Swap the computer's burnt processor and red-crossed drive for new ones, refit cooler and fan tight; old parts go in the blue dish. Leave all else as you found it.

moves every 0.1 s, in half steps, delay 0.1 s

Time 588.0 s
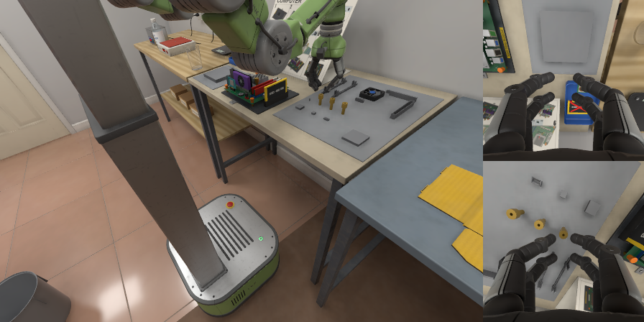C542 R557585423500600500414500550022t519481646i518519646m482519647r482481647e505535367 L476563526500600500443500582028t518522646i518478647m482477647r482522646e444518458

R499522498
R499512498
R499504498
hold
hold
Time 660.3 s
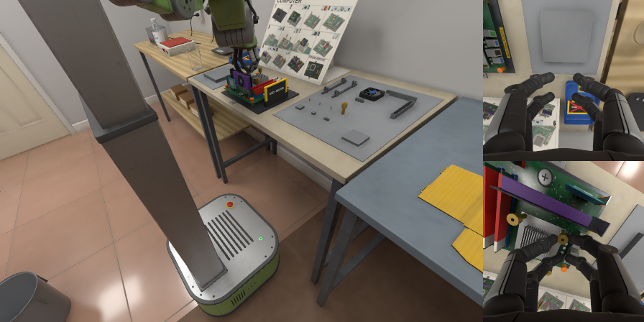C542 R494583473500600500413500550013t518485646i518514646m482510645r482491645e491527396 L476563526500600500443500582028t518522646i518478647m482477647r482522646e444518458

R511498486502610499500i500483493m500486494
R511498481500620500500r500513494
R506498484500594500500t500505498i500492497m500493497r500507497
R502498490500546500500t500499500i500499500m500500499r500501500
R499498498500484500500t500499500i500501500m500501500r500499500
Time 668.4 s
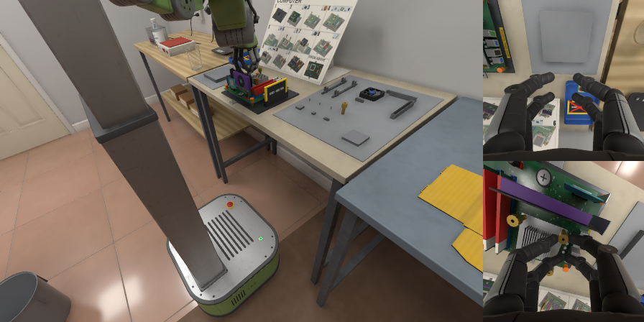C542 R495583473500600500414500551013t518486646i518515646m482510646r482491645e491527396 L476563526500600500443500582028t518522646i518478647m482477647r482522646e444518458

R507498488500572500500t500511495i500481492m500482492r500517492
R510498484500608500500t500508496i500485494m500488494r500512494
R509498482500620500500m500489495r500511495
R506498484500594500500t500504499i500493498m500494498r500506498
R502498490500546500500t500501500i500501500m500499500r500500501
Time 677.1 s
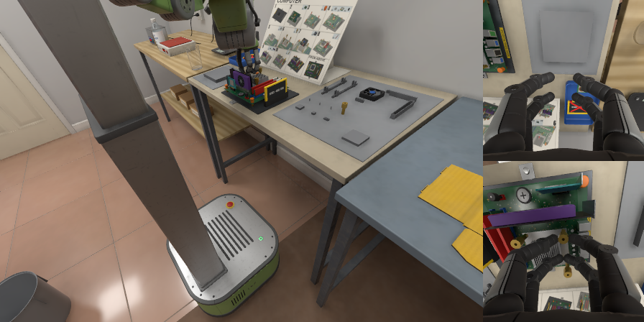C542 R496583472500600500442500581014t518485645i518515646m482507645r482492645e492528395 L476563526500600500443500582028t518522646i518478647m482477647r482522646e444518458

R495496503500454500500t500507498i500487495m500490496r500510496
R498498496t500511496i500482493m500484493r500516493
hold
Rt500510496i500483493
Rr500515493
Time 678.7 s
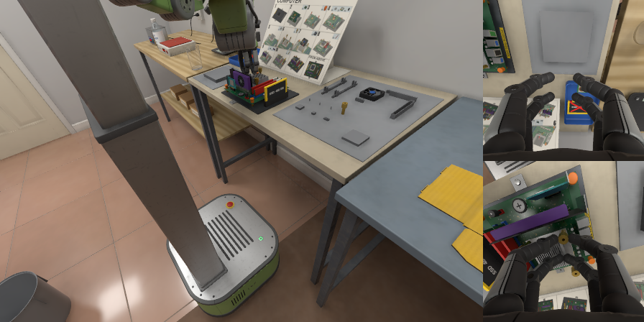C542 R496583471500600500461500592014t518485645i518515646m482507645r482492645e492529394 L476563526500600500443500582028t518522646i518478647m482477647r482522646e444518458

R488498508502406499500t500502500i500494499m500496499r500504499
R495498503502454499500t500507498i500487496m500489496r500511496
R502498495500514500500t500511495i500482492m500483492r500517492
R510498489500572500500
R512498483500608500500t500511496i500483492m500484492r500516492
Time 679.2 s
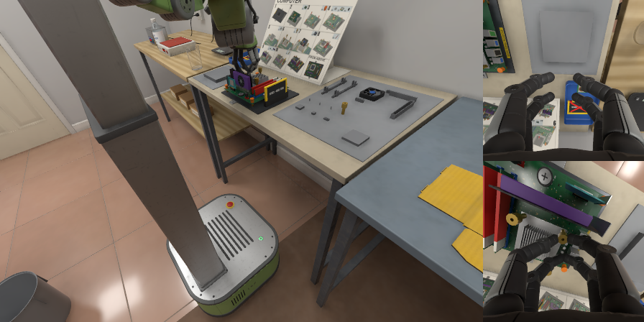C542 R495583473500600500417500555010t518486645i518513645m482505645r482494645e491527396 L476563526500600500443500582028t518522646i518478647m482477647r482522646e444518458

R510498480500620500500
R506498484500594500500t500505498i500491496m500492496r500508496
R502498490500546500500t500500499i500499500m500500501r500501500
R499498498500486500500t500499499i500501500m500501500r500499500
R495498509500428500500t500498500i500501500m500501500r500499500
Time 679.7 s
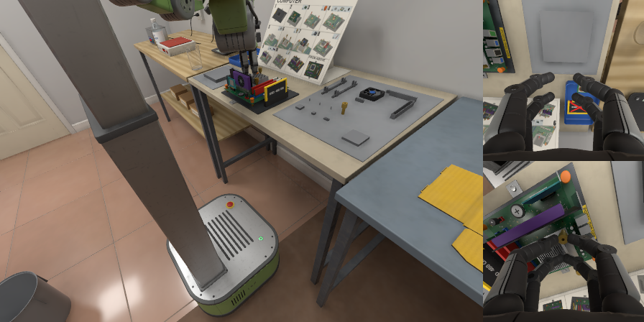C542 R497583470500600500483500599011t518486645i518513646m482506645r482494645e492530394 L476563526500600500443500582028t518522646i518478647m482477647r482522646e444518458

R491498513500392500500t501500500i500499499m500499499r500500499
R488498512501380502500t501500500m500500499
R490498507501404502500t500501500i500495499m500496499r500504499
R495498503502452499500t500506498i500488496m500489495r500511496
R500498496502514499500t500510496i500482492m500483492r500517492
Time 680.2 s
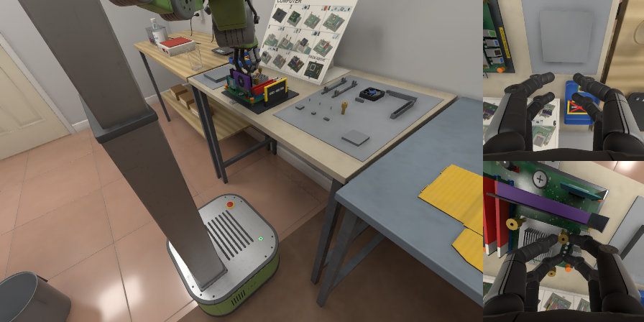C542 R495583473499600500416500554014t519485645i518515646m482507645r482493645e492527396 L476563526500600500443500582028t518522646i518478647m482477647r482522646e444518458

R507498488500574500500
R512498483500610500500t500510496i500484493m500484492
R510498480500620500500
R505498482500594500500t500505498i500492497m500492496r500508496
R501498488500546500500t500499500i500499500m500500501r500501500
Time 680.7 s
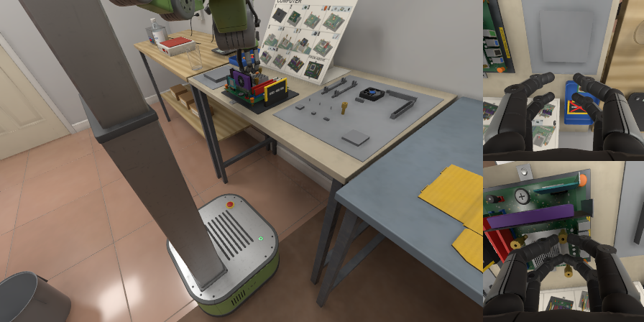C542 R497583471500600500464500593010t518487645i518512645m482505645r482494645e492529394 L476563526500600500443500582028t518522646i518478647m482477647r482522646e444518458

R497498499500484500500i500501500m500501500r500499500
R495500509500426500500t500498500i500501500m500501500r500499500
R493500512500392500500t500499500i500499499m500499499r500500499
R488498512500380500500m500499499
R490498507500406500500t500501502i500501501m500506502r500495502
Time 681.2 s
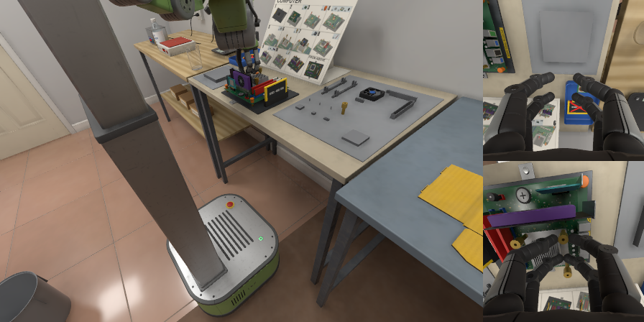C542 R496583472500600500442500581015t518484645i518515646m482507645r482492645e492528395 L476563526500600500443500582028t518522646i518478647m482477647r482522646e444518458

R495498503500454500500i500502501m500506502
R502498495500514500500t500502501m500505501
R508498489500572500500t500502499i500495499m500497499r500503499
R510498484500608500500t500507497i500487496m500489495r500512495
R509498482500620500500t500512495i500481492m500479491r500520491
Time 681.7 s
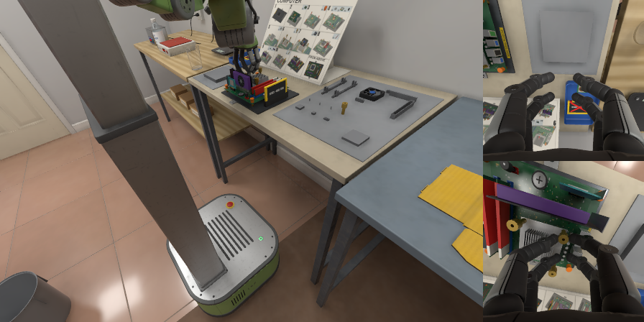C542 R495583473500600500427500569014t518486646i518516646m482511646r482488647e492528396 L476563526500600500443500582028t518522646i518478647m482477647r482522646e444518458

R506498484500594500500t500506498i500491497m500493498r500506498
R502498490500548500500t500499500i500502500m500505502r500494502
R499498498502486499500t500498501i500503501m500507502r500494502
R495498509502426499500t500497500i500504500m500507501r500494501
R491500513500392500500t501500500i500501500m500503501r500498501
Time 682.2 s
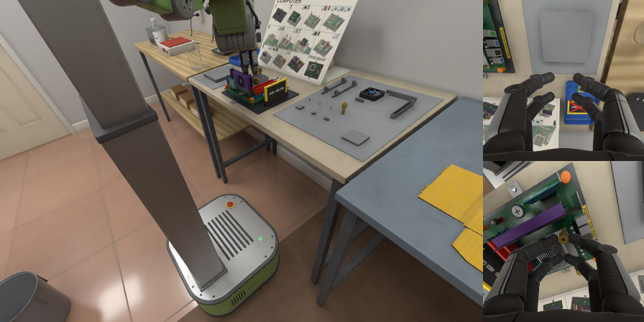C542 R497583470500600500477500597014t518485646i518515646m482509646r482490646e492530393 L476563526500600500443500582028t518522646i518478647m482477647r482522646e444518458

R488498512500380500500t500499500i500501500m500504500r500496500
R491498509500406500500t500501500i500499500m500499500r500501500
R495498503500454500500t500504499i500493498m500493498r500507498
Rt500502500i500498500m500499500r500501500
Rt500501500i500498500m500499500r500501500
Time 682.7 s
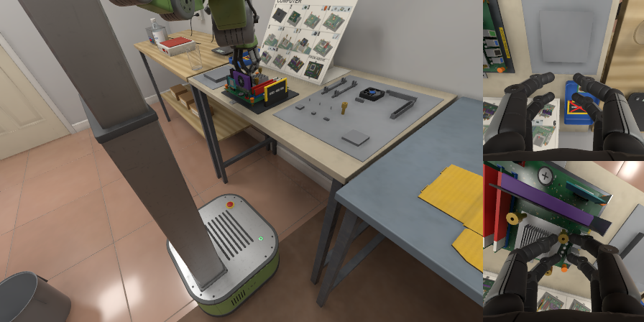C542 R495583474500600500413500550014t518485646i518515646m482511646r482489646e491527397 L476563526500600500443500582028t518522646i518478647m482477647r482522646e444518458

Rt500506498i500491497m500493497r500507497
Rt500511495i500484493m500485493r500515493
Rt500512495i500483492m500485493r500515493
R502498495500526500500t500510496i500485494m500489495r500511495
R507498488500574500500m500490496r500510496
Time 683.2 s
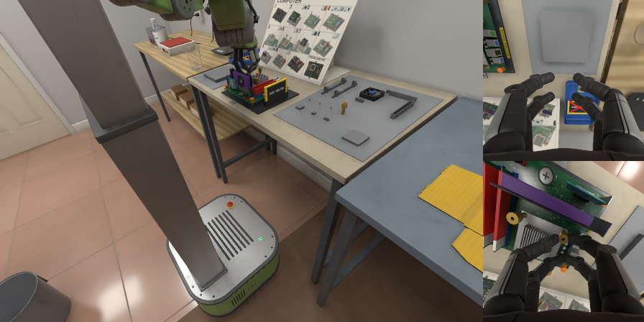C542 R495583473500600500413500550010t518487646i518513646m482506644r482494644e491527396 L476563526500600500443500582028t518522646i518478647m482477647r482522646e444518458

R510498484500608500500i500487495m500491496r500509496
R509498481500620500500t500509496r500508496
R504498485500594500500t500504498i500493497m500496498r500504498
R500498491500546500500t501500500i500499500m500499500r500501500
R498498501500486500500t500499500i500501500m500501500r500499500
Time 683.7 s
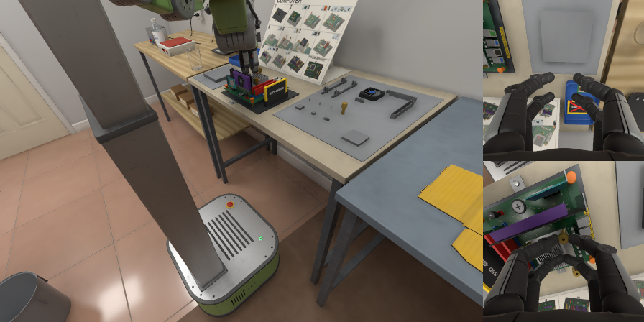C542 R497583470500600500478500598011t518487646i518513646m482506644r482494644e492529394 L476563526500600500443500582028t518522646i518478647m482477647r482522646e444518458

R495498509500428500500t500499500i500502500m500502500r500499500
R491498513502390499500i500500499m500500499
R488498512502380499500i500501500m500501500r500499500
R490498507500406500500m500503502r500497502
R495498503500454500500t500505498i500493498m500496499r500504499
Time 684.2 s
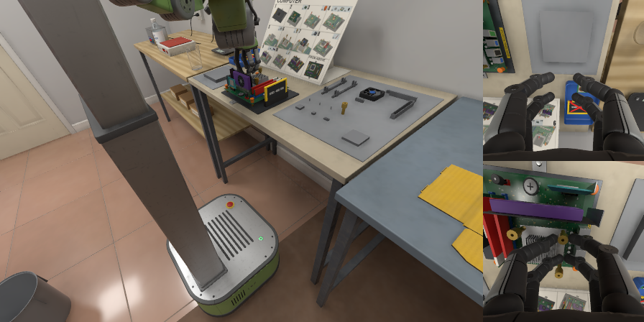C542 R495583473500600500425500566015t518485646i518515646m482508644r482492645e491528396 L476563526500600500443500582028t518522646i518478647m482477647r482522646e444518458

R502498495500514500500t500510496i500486495m500489495r500511495
R508498489500572500500t500513495i500482493m500483492r500517492
R510498484500610500500m500486493
R509498481500620500500t500512495i500483493
R506498484500594500500t500506498i500491497m500493497r500507497
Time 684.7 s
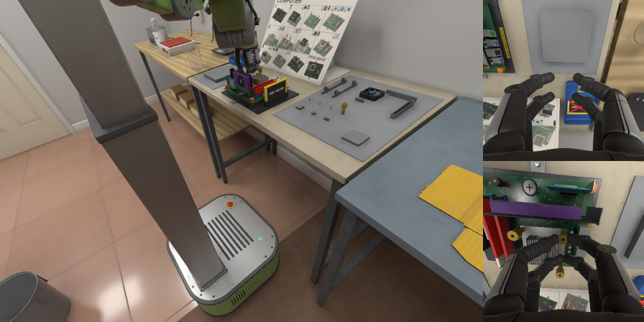C542 R496583472500600500444500583010t518487646i518513645m482506644r482495644e492528395 L476563526500600500443500582028t518522646i518478647m482477647r482522646e444518458

R502498490500546500500t501500500i500500499m500500501r500499500
R500498500500486500500t500499500i500501500m500501500
R495500509500428500500t500498500i500501500m500502500r500499500
R491500513502392499500t500500499i500499499m500500499r500501499
R488498512502380499500i500500499r500500499
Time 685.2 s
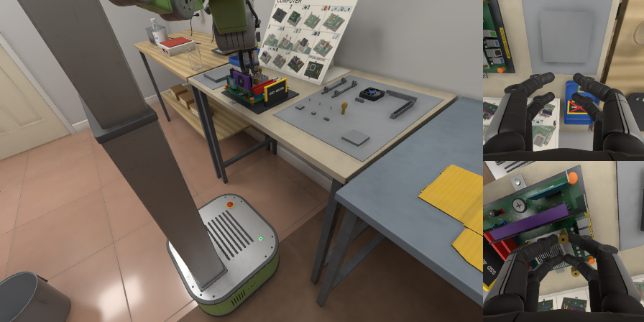C542 R496583471500600500461500592014t518485646i518515646m482507645r482493645e492529395 L476563526500600500443500582028t518522646i518478647m482477647r482522646e444518458

R490498507500406500500t501499501i500497501m500502502r500497502
R495498503500454500500t500502500i500497500m500500501r500501501
Rt500507498i500490497m500492497r500509497
R500498496t500512495i500483492m500484492r500517492
R502498495500514500500t500512495i500483492m500485492r500515492
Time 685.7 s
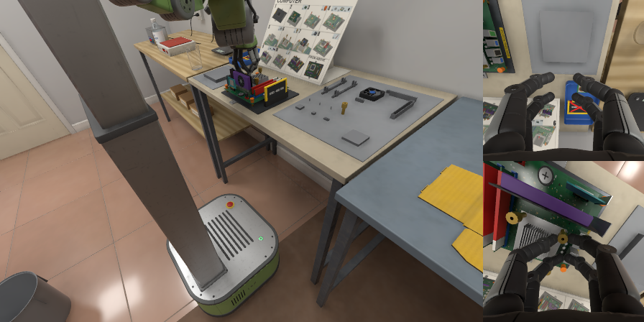C542 R494583474500600500413500550012t518485646i518513646m482507645r482494645e491527396 L476563526500600500443500582028t518522646i518478647m482477647r482522646e444518458

R506498493500536500500t500512495i500482492m500485492r500515492
R507498492500552500500m500485493
R506498490500558500500
R505498491500546500500t501510496i500484493m500488494r500512494
R501498493500524500500t501506498i500490496m500493497r500506497
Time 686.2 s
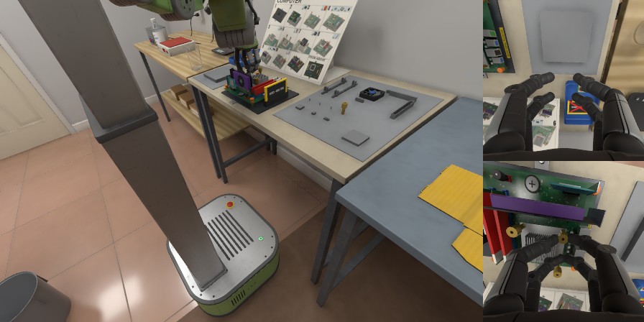C542 R496583473500600500434500575010t518487646i518513646m482506644r482495644e492528396 L476563526500600500443500582028t518522646i518478647m482477647r482522646e444518458

Rt501504499i500493498m500495499r500504499
Rr500505498
Rt500505498i500492497m500495498
R502498495500522500500t500506498i500490497m500493497r500507497
R504498489500562500500i500490496r500508497
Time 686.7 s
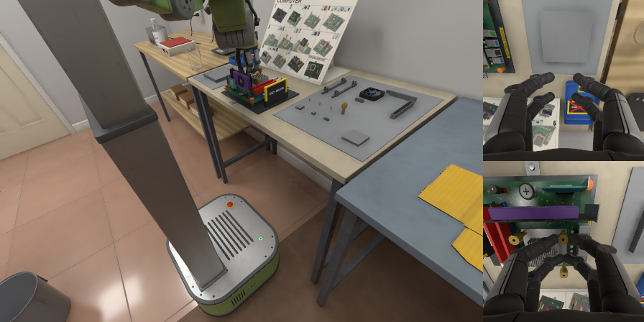C542 R496583472500600500442500582011t518486646i518514646m482506645r482494645e492528395 L476563526500600500443500582028t518522646i518478647m482477647r482522646e444518458

R505498487502570499500t500507498i500490496
R502500490502540499500t501508497i500489496m500491496r500509496
R500500496i499488495m500490495r500510495
Rt501509497i499486495m500489495r500512495
Rt500510496i499484494m500487494r500513494
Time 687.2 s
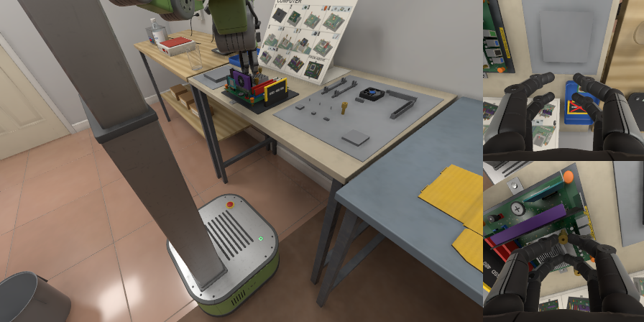C542 R497583470500600500477500597010t518487646i518513646m482506645r482494645e492530393 L476563526500600500443500582028t518522646i518478647m482477647r482522646e444518458

Rt500512495i499482493m500485493r500515493
Rt501513494i499481491m500484491r500516491
Rt501507497i500490496m500492496r500508496
Rt501500500i500501500m500501500r500500501
Rt500499500r500499500
Rt500498500i500502500m500501500r500498500
R499488498t500498500i500502500m500502500
R499468498t500497500i500502500m500503500r500497500
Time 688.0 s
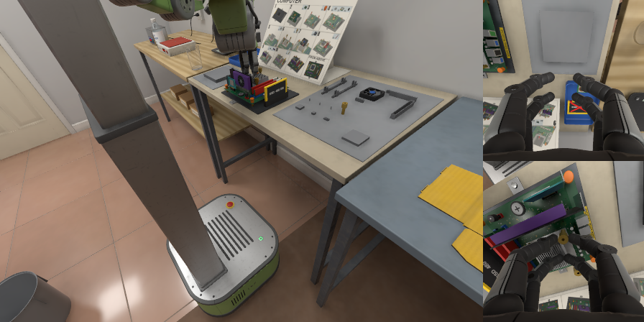C542 R497583470500600500477500597015t518485647i518515646m482508645r482493646e492530394 L476563526500600500443500582028t518522646i518478647m482477647r482522646e444518458

R501456497t500496500i500504500m500508500r500491500
R501460497t500498500i500502500m500508501r500491501
R500466496m500507501r500493501
R504470494r500496501
R513478485498498501500
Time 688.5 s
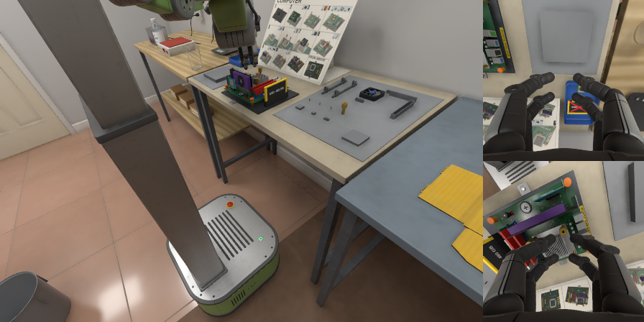C542 R497574470500600501477499597021t518481647i518518647m482517646r482483646e492528394 L476563526500600500443500582028t518522646i518478647m482477647r482522646e444518458

R526486475498494501500i500501500
R541492461500488500500m500501500
R558498444500482500500
R570502432500476500500m500501500r500499500
R579502428500472500500
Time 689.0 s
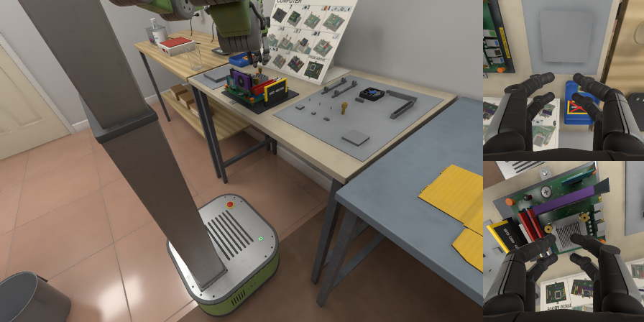C542 R507571461500600501467499594022t518481647i518519647m482518646r482482647e495529388 L476563526500600500443500582028t518522646i518478647m482477647r482522646e444518458

R581502424499470498500
R583502423499470498500
R584502421497470499500t500499500m500501500r500499500
R585502422497470499500
R585502422499470498500
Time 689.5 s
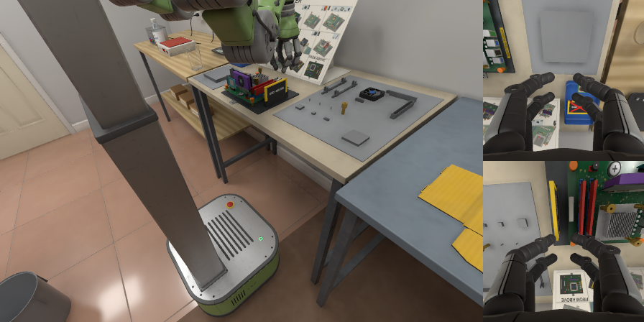C542 R529572441499600501442499582022t518481647i518519647m482519646r482481647e499532374 L476563526500600500443500582028t518522646i518478647m482477647r482522646e444518458

R585502422499470498500
R584502421499470498500i500501500
R584502421497470499500
R583502423497470499500
R582502426499470498500
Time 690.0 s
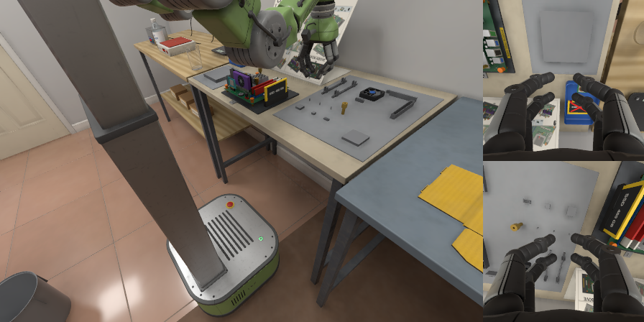C542 R552572421499600501422499563023t518480647i518520647m482519646r482481647e502531365 L476563526500600500443500582028t518522646i518478647m482477647r482522646e444518458

R574506432499476498500
R562512440499484498500
R548522455499492498500t500501500i500499500m500499500r500501500
R534536469
R519544480t500502499i500497499m500497499r500504499
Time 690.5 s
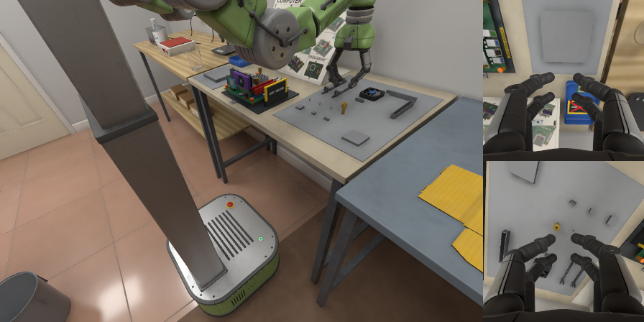C542 R568576406499600501413499550023t518481647i518519647m482519646r482481647e507530363 L476563526500600500443500582028t518522646i518478647m482477647r482522646e444518458

R506544490t500501500i500499500m500499500r500501500
R501530497
R499512498r500499500
Rr500499500
hold
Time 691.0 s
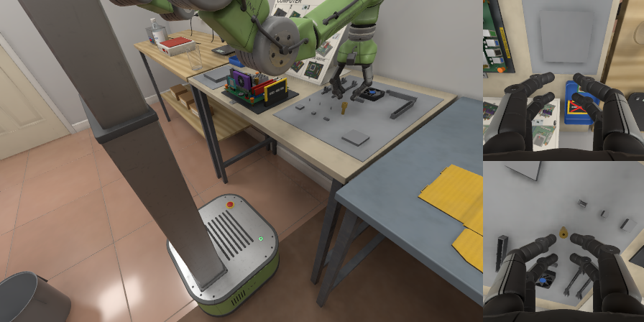C542 R570584405500600500413500550020t518482647i518518647m482518646r482482646e507533362 L476563526500600500443500582028t518522646i518478647m482477647r482522646e444518458

hold
R499500498
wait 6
R497500499
hold
hold
hold
R499498498
hold
hold
hold
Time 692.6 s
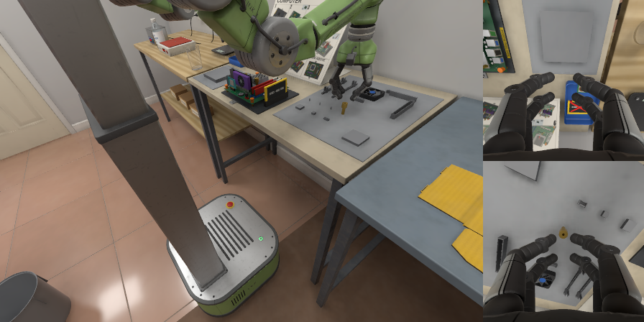C542 R570584405500600500413500550020t518482647i518518647m482518646r482482647e507533362 L476563526500600500443500582028t518522646i518478647m482477647r482522646e444518458

R499512498
R497524499
R497528499
R499522498
R499514498
hold
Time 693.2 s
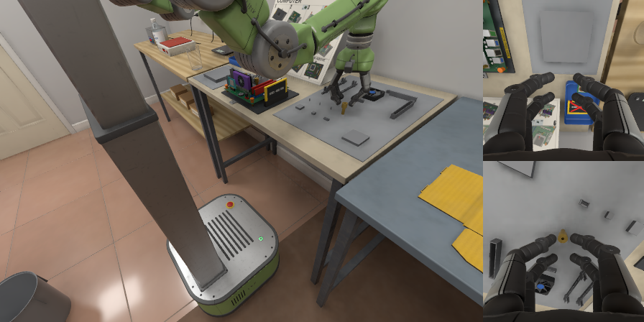C542 R570590405500600500413500550020t518482647i518518647m482518646r482482647e506534361 L476563526500600500443500582028t518522646i518478647m482477647r482522646e444518458

hold
hold
Rt500505500i500495500m500496500r500505500
hold
Rt500505500i500495500m500496500r500505500
Rt500501500i500499500m500499500r500501500
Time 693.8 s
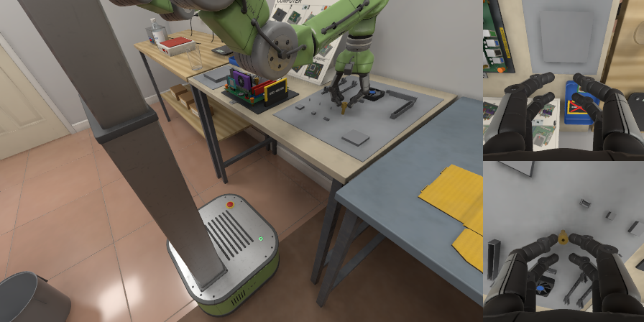C542 R570590405500600500413500550014t518486647i518515647m482515646r482485647e506534361 L476563526500600500443500582028t518522646i518478647m482477647r482522646e444518458

Rt500505497i500491496m500493497r500507497
Rt500510495i500484493m500486494r500514494
Rt500513494i500481491m500483492r500517492
Rm500489495
R499498498t500513495i500481492m500489496
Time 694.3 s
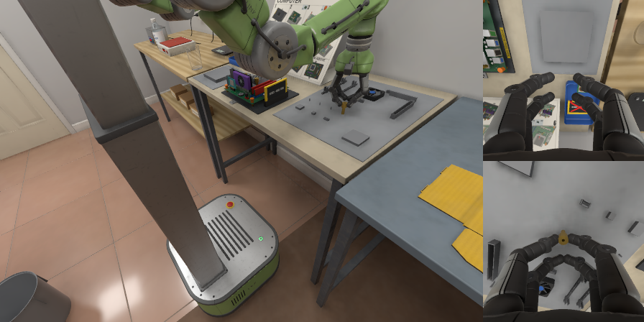C542 R570590405500600500413500550010t518487646i518513646m482506643r482494643e506534361 L476563526500600500443500582028t518522646i518478647m482477647r482522646e444518458

Rm500490495
hold
hold
R499486498
R499472498500496500500
R499460498500478500500
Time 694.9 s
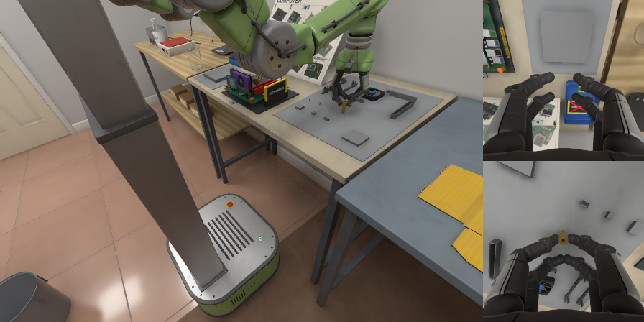C542 R570588405500600500413500550009t518487646i518513646m482506643r482495643e506534361 L476563526500600500443500582028t518522646i518478647m482477647r482522646e444518458

R499452498500456500500
R499442498500438500500
R496438502500428500500
R489442510500428500500
R480452518500432500500
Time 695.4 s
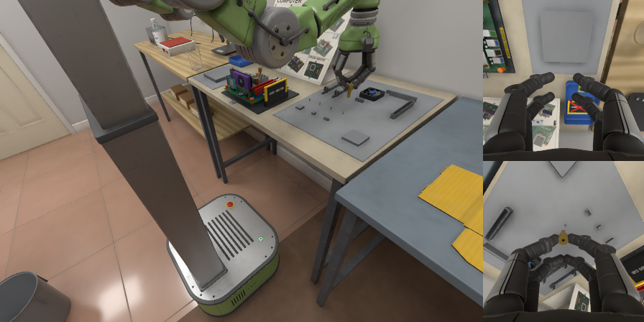C542 R569574405500600501400500504009t518487646i518513646m482506643r482495643e507529362 L476563526500600500443500582028t518522646i518478647m482477647r482522646e444518458

R470466530498432501500
R462480538498428501500
R459490544500426500500
R455496545500426500500
R455496545500424500500
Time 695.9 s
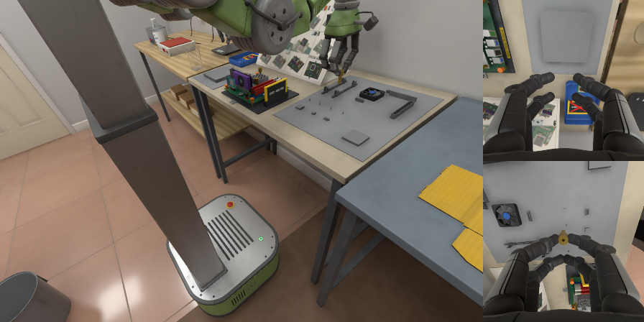C542 R561568415500600500418500442009t518487646i518513646m482506643r482495643e505524364 L476563526500600500443500582028t518522646i518478647m482477647r482522646e444518458

R454498544501424502500
R455498545503424501500
R455498545503424501500
R455498545500424500500
R455498545500424500500
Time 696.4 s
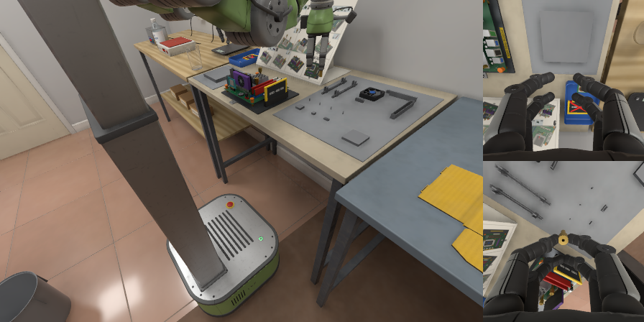C542 R549568427500600500475500403009t518487646i518513646m482506643r482495643e503521367 L476563526500600500443500582028t518522646i518478647m482477647r482522646e444518458

R455496545503424501500
R454498544503424501500
R454498544501426502500
R455498545500426500500
R455496545502424499500
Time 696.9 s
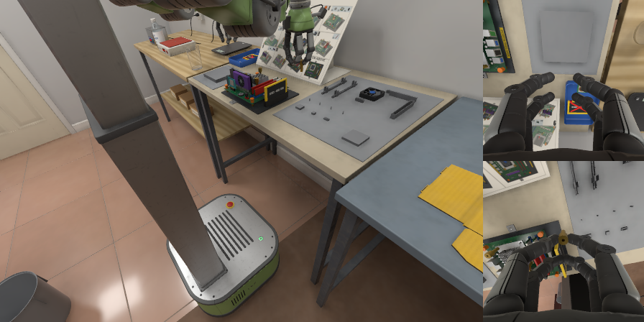C542 R537568440500600499543499410009t518487646i518513646m482506643r482495643e501518372 L476563526500600500443500582028t518522646i518478647m482477647r482522646e444518458

R454496544503424501500
R454496544501424502500
R457498545501424502500
R457498545503428501500
R458500542503436501500
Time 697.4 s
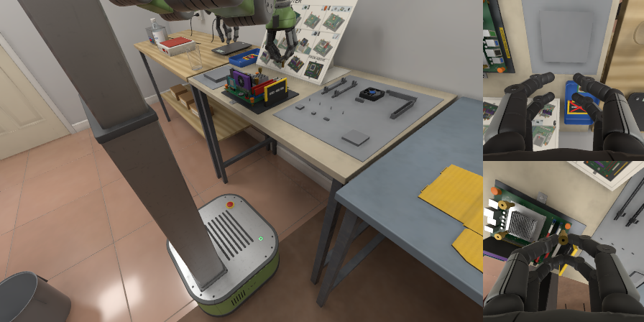C542 R525568453500600499591500459009t518487646i518513646m482506643r482495643e500515380 L476563526500600500443500582028t518522646i518478647m482477647r482522646e444518458

R463506535502460499500
R473516526
R484526512501498502500
R493528503
R497518499
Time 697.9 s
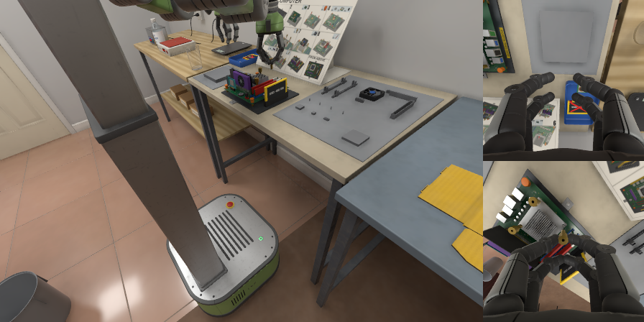C542 R517572460500600499599500483009t518487646i518513646m482506643r482495643e498514386 L476563526500600500443500582028t518522646i518478647m482477647r482522646e444518458

hold
R501500497502500499500
hold
hold
hold
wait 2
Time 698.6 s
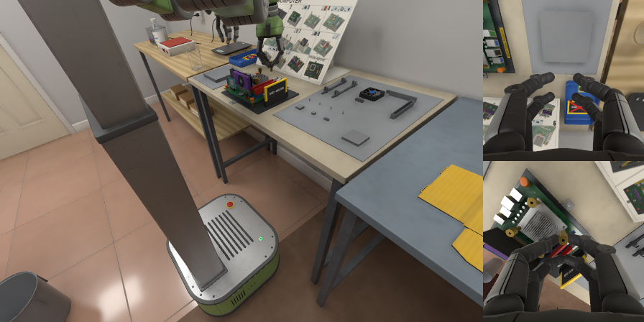C542 R517574461500600500598500483009t518487646i518513646m482506643r482495643e498515386 L476563526500600500443500582028t518522646i518478647m482477647r482522646e444518458

R500512496
R500526496
R498528496
R499522498
R499512498
hold
